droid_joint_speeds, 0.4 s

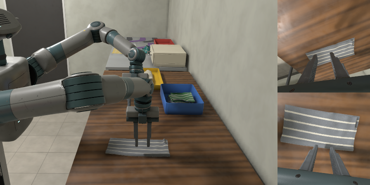R joints 110 19 -114 92 -71 70 -23, 638 -57 62, 3 5 -100, 100 -2 2, 38. L joints 120 42 -122 102 132 -55 -60, 598 147 133, -2 -49 -87, 98 -17 7, 40. Torso joints 567. Base. Camera 613 -1010 676, 0 93 -37, 100 1 2

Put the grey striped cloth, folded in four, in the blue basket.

[-0.01, 0.01, -0.01, 0.09, -0.02, -0.01, 0.07, 0.70, -0.09, 0.04, 0.11, -0.08, 0.01, -0.03, 0.23, 0.69, 0.002, 0.000, 0.000, 0.000]
